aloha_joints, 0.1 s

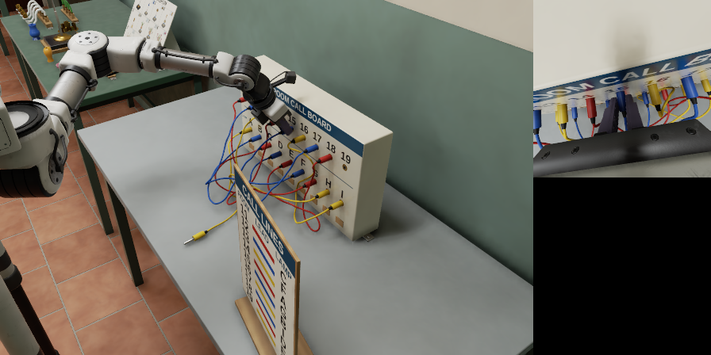R joints -56 102 94 103 -76 -63 -52, 857 37 213, 52 -1 -86, -2 -100 -1, 14. Torso joints 687. Base. Camera 205 -852 885, 44 66 -60, 83 -56 -2
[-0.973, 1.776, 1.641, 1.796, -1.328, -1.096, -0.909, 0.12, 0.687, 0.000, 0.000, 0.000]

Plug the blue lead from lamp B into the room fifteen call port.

[-0.974, 1.776, 1.641, 1.796, -1.328, -1.096, -0.909, 0.29, 0.687, 0.000, 0.000, 0.000]
